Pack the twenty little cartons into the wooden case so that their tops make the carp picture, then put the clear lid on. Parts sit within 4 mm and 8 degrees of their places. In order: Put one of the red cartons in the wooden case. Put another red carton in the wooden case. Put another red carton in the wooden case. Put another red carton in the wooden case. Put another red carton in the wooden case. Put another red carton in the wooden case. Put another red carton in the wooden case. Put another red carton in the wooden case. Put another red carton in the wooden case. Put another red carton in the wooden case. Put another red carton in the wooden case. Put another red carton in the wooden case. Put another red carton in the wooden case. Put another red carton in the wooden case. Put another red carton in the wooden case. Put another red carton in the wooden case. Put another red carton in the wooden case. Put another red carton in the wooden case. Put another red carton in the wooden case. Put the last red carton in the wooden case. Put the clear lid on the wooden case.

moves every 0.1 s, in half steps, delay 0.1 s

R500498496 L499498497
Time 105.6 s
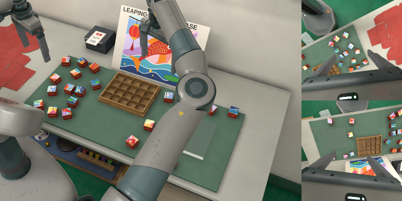C549 R506707476500600500425500567128e527664396 L386719506500600500425500567128e315688478

B502496499
B507487497
L505496496 B515474494
B521462491
B525453489
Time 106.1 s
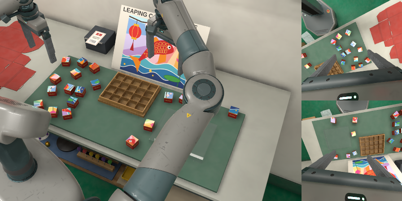C549 R519707472501600500426501568128e540664392 L399719504500600500426501568128e329688477

B528449488
B528449488
B526452489
B522459490
B517469492
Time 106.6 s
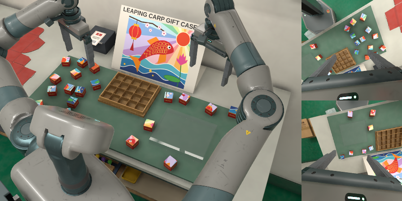C549 R554707460500600500429500571128e570664379 L436719497500600500429500571128e363689473

B510482495
hold
hold
hold
hold
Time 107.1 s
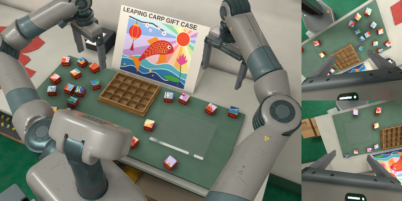C549 R558707458500600500430500571128e575664377 L440719496500600500430500571128e368689472

hold
hold
hold
hold
R501500489 L491498500500506500469
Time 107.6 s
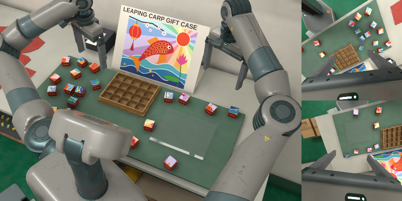C549 R560707457500600500430500571128e576664377 L442719496500600500430500571128e369688472

R509502478e515492483 L486502502500514500460
R522508457500498500500e535484462 L471514508500530500460
R533512436500496500500e554482443 L455532513500546500460
R541518411500494500500 L434568520500564500467
R552522392500494500500 L417606525502580501500
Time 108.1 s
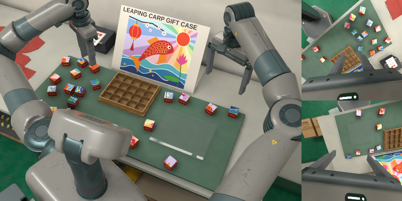C549 R564709449501600500429500570128e584661368 L435724498500600499447501585050e363690469

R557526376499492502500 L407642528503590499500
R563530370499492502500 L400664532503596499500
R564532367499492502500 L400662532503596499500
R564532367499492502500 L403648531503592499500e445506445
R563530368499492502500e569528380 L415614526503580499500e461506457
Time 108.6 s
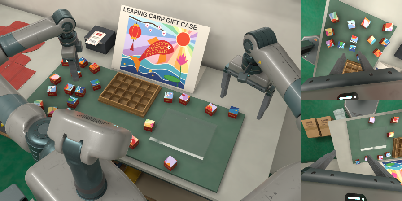C549 R576715425500600501425500566128e602666346 L417754504500600499507501600050e348693455

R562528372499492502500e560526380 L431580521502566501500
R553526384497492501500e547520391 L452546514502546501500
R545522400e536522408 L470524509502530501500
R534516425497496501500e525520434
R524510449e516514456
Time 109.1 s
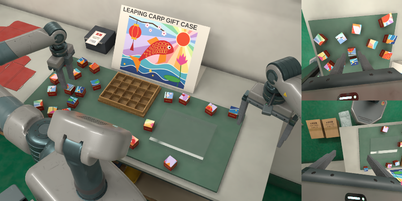C549 R586720404500600500422500563128e612670324 L407765508500600500538501592050e344693451

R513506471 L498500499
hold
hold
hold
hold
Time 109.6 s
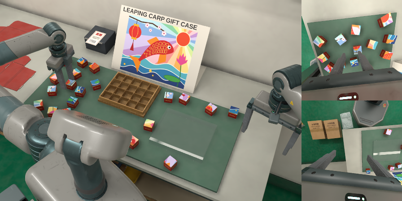C549 R588721400500600500422500562128e613671321 L407765508500600500539500592050e344693451

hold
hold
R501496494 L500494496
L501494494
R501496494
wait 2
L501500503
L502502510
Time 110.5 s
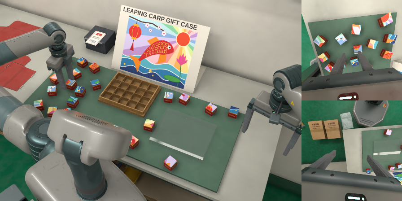C549 R588721400500600500422500562128e613671321 L407765507500600500539500592050e344693450

L502506519
L501510525
L501514530501500498500
L501518530
L501516525
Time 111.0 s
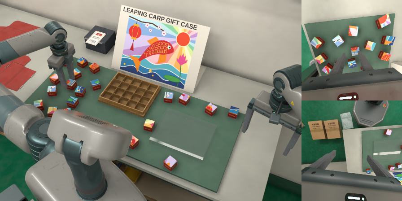C549 R588721400500600500422500562128e613671321 L407767512500600500539500592050e346693453

L502514517
L500514509
L501516503502500501492
L500516500
L500512500
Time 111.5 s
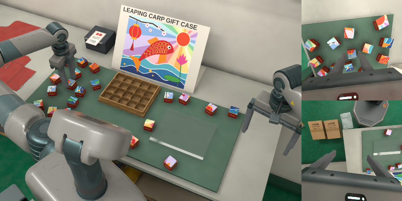C549 R588721400500600500422500562128e613671321 L408771515500600500539500592042e348694455

hold
L501502498
hold
L499498497500500500490
L499498497
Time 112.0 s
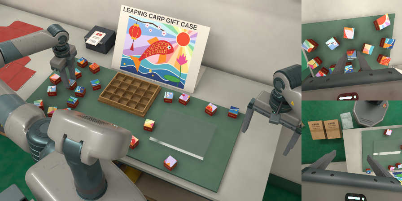C549 R588721400500600500422500562128e613671321 L408772515500600500539500592042e348694455

hold
hold
hold
L499498497500500500495
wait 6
L499490497
L499480497
L503462499500498500500
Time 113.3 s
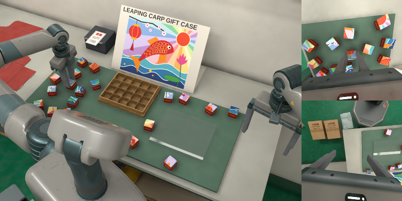C549 R588721400500600500422500562128e613671321 L407771515500600500539500592035e348694455

L507450499500494500500
L522442500500482500500
L541442503500468500500
L570452509500446500500
L595464513500428500500
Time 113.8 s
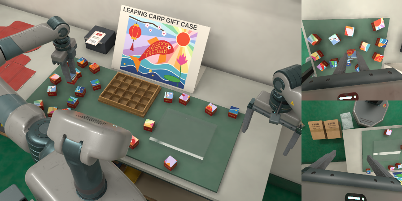C549 R588721400500600500422500562128e613671321 L413762516500600500525500597035e351693458

L618480516500408500500
L634488520500396500500
L643494520500388500500
L647496520501386498500e611508577
L643500520501388498500e614506572
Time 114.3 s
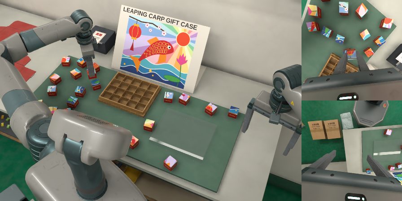C549 R588721400500600499422500562128e613671321 L438759520500600500458500591035e368695472

L637504519501392498500e613500565
L618506516501406498500e601502552
L595506513500424500500
L566506507500448500500
L541504503501466498500
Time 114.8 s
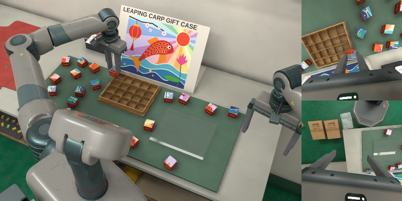C549 R588721400500600500422500562128e613671321 L461761524500600499414500550035e386696482

hold
L510500498
hold
hold
hold
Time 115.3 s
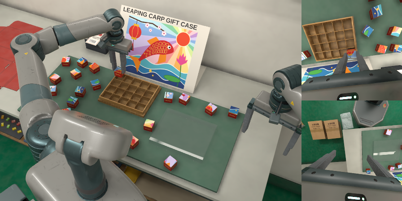C549 R588721400500600500422500562128e613671321 L463762524501600500410501544035e388696482

hold
L499504497
L499514497
L499530497
L499542497
L500540496
L500532496500500500515
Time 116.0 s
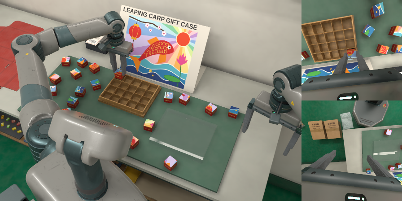C549 R588721400500600500422500562128e613671321 L463767524501600500410501544035e388698482

L500518496500500500507
hold
hold
hold
hold
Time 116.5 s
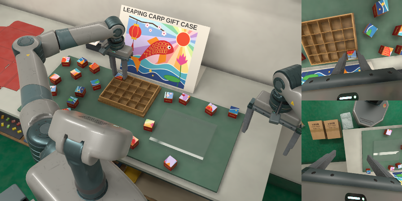C549 R588721400500600500422500562128e613671321 L463770524501600500410501544042e388699482

L499488497
L498478499502498501503
L490462502
L478452509500496500503
L452450518500492500500
L426456529500488500500
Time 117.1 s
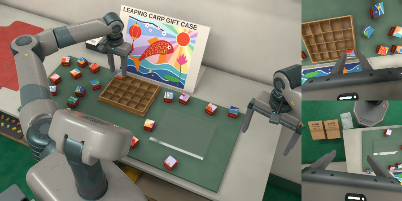C549 R588721400500600500422500562128e613671321 L460764525500600500409500542048e386697482

L397470543500482500500
L371484553500478500500
L353492562500474500500
L343496565500474500505
L339498568501472503500
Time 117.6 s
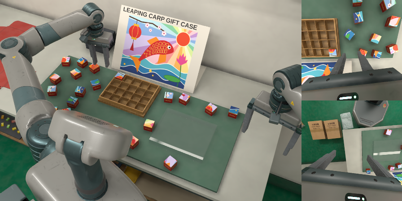C549 R588721400500600500422500562128e613671321 L436761536501600500404501528053e375696476

L337500567501472503497
L343504565501474503500
L352510561502476501500e482496491
L371514553502478501500e488496496
L395518542502482501500
